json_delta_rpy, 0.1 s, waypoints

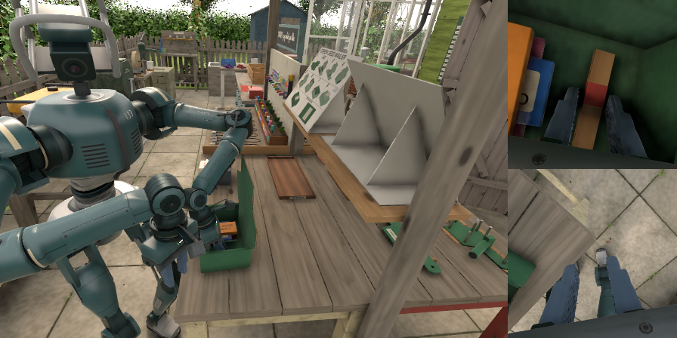R 475 -148 162, 0 0 -100, 1 -100 0, 30. L 445 73 20, 36 18 -91, 65 -75 11, 29. Base. Camera 798 -425 648, -41 78 -48, 87 49 5

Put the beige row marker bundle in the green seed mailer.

{"right": {"position": {"x": 0.1, "y": -0.2, "z": -0.1}, "rotation": {"roll": 0.0, "pitch": -0.7, "yaw": 0.1}}, "left": {"position": {"x": 0.0, "y": 0.0, "z": 50.0}, "rotation": {"roll": -0.1, "pitch": -0.1, "yaw": -0.1}}, "base": {"forward": 0.2, "left": 0.1, "turn_left": 0.0}}
